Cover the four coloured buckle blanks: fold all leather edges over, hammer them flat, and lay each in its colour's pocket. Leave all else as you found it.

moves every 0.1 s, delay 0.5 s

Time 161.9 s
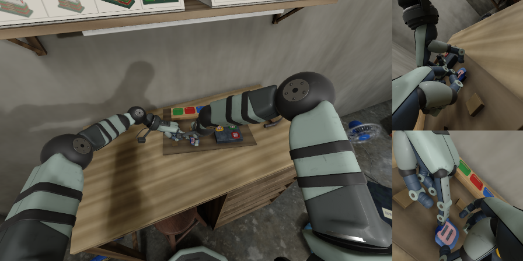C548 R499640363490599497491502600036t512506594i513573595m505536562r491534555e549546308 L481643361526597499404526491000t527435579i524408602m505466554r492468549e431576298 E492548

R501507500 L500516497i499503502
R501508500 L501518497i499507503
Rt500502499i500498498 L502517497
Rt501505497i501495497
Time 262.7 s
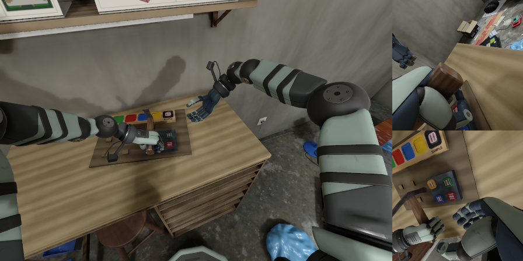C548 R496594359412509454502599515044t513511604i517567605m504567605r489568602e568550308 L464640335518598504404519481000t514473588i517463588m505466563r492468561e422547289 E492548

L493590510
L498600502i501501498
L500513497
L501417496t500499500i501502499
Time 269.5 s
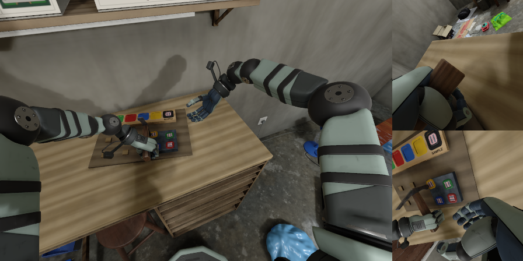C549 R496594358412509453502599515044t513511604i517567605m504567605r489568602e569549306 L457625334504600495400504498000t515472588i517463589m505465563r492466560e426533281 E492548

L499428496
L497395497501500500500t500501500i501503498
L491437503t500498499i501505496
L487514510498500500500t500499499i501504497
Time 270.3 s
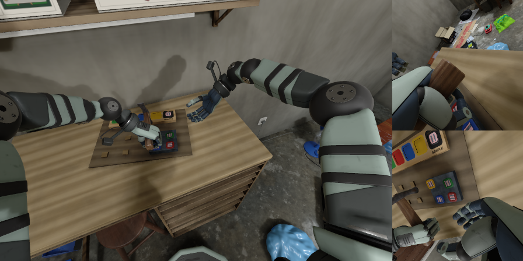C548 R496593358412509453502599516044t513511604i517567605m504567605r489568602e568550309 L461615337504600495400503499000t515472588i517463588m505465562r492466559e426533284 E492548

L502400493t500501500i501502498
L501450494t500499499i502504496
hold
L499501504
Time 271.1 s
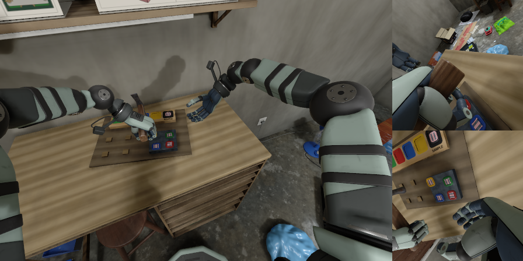C548 R496593359412509454502599516044t513511604i517567605m504567605r489568602e567550310 L458614340504600494400503498000t515472588i517462588m505465562r492466559e425536286 E492548

L535503486504504503500e525489500
L534504488503503503500
L530503489503503502500
L525511490503503502500
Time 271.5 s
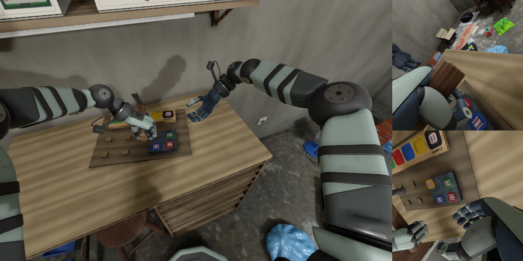C548 R496594358412509454502599515044t513511604i517567605m504567605r489568602e568550307 L458614339504600493400504498000t515472588i517462588m505465562r492466559e426534283 E492548

L515556494
L506605498
L500574499
L498471500
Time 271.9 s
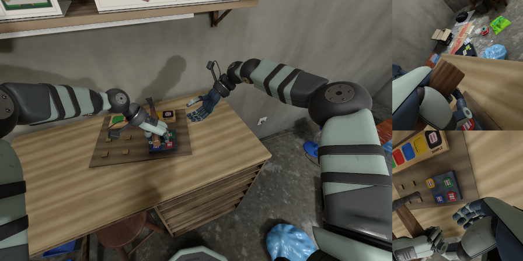C548 R496594358412509454502599515044t513511604i517567605m504567605r489568602e568550308 L472616334500600497400500503000t515472588i517462588m505465562r492466559e436530283 E492548

L497398498t499501500i501502498r500500497
L495411497498500499500
L490468500494500499500t500500499i501503497
L490549507494500499500
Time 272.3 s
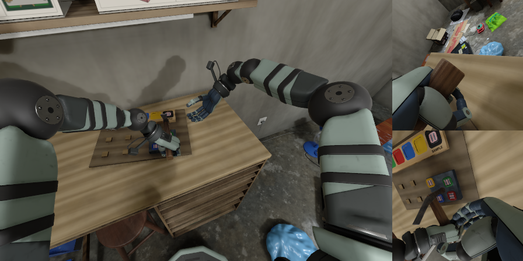C549 R496594358412509454502599515044t513511604i517567605m504567605r489568602e568550308 L478645332499600498400499506000t515472588i517462588m505465562r492466558e442545293 E492548

L494609507t500498499
L498568501t500498500i501503498m500500497
L500457498
L504394496t500501500i501502499
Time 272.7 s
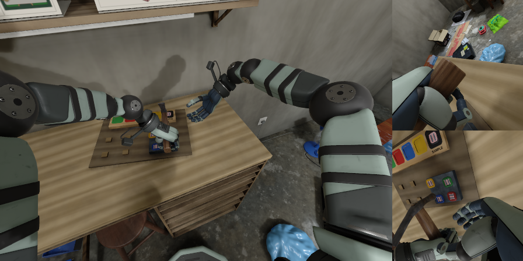C548 R496593358412509454502599516044t513511604i517567605m504567605r489568602e568550309 L476615333499600496400499506000t515473588i517463588m505465562r492466559e437531285 E492548

L513422496t500499499i501504497
L517491500
L512569506
L504613506t500498499
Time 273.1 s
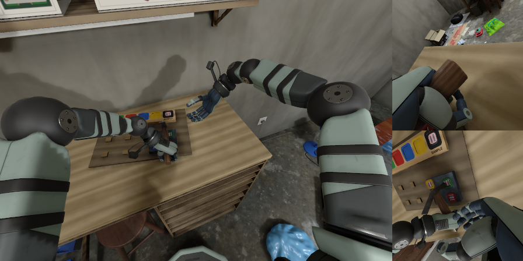C549 R496595358412509454502599515044t513511604i517567605m504567605r489568602e568550306 L474640333500600491400500506000t515472588i517462588m505465562r492466559e438541289 E492548

L499548500
L499436497t500498499
L496393497t500501500i501502498
L491433503500500500500t500498499i502504497
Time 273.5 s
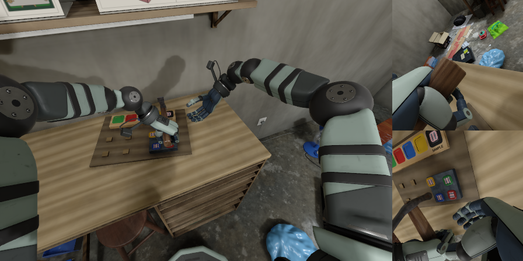C548 R496594359412509454502599516044t513511604i517567605m504567605r489568602e567550309 L479626336500600492400500506000t515472588i517463588m505465562r492466559e439538291 E492548

L488506510498500500500t500499499
L491584512i501504497
L496604506t500498499
L500514499
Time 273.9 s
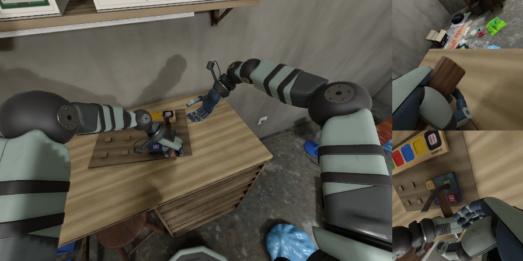C549 R496594358412509453502599515044t513511604i517567605m504567605r489568602e569549306 L480624334500600492400501506000t515471588i517462588m505465562r492466559e439534285 E492548

L501411496
L501402493t499500500i501503498
L500454493t500499499i502504497
L499493499
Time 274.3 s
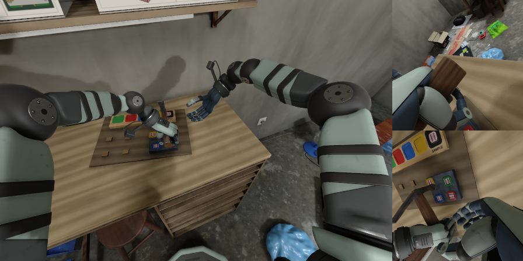C548 R496594359412509454502599515044t513511604i517567605m504567605r489568602e568550308 L476636338500599489400501506000t515472588i517462588m505465562r492466559e438551295 E492548

hold
hold
hold
hold
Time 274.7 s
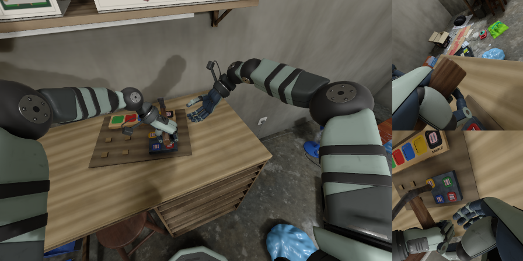C548 R496593358412509454502599516044t513511604i517567605m504567605r489568602e568550309 L476614338500600491400500506000t515472588i517462588m505465562r492466559e436535288 E492548

hold
hold
hold
hold
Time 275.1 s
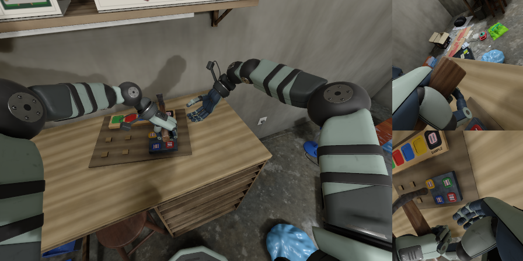C549 R496594358412509454502599515044t513511604i517567605m504567605r489568602e568550307 L476614338500599490400501506000t515472588i517462588m505465562r492466559e436535286 E492548

hold
L503503489505502500500e503492495
L505517482509504500500
L503564486i502503497
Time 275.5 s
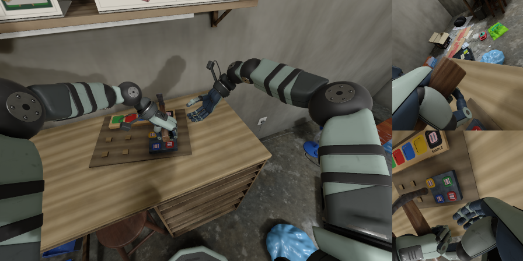C548 R496594358412509454502599515044t513511604i517567605m504567605r489568602e568550308 L476614338500599490400501506000t515472588i517462588m505465562r492466559e436536287 E492548

L501611495
L499568499t500500499
L499460501t500499499
L497394499t499502500i500501498r500500497
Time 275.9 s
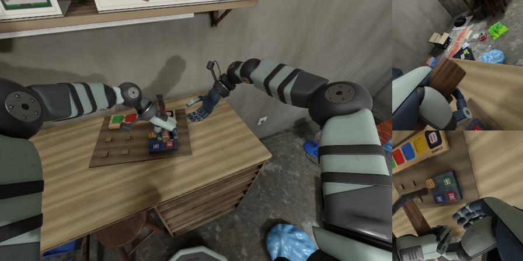C548 R496594358412509454502599515044t513511604i517567605m504567605r489568602e568550308 L477616336500600493400501508000t515472588i517462588m505465562r492466559e438532285 E492548

L494416498497500500500t499501500i501502498r500500496
L490482501494500499500t499500500
L491563507495500499500t500498499i501502498r500500497
L496611506
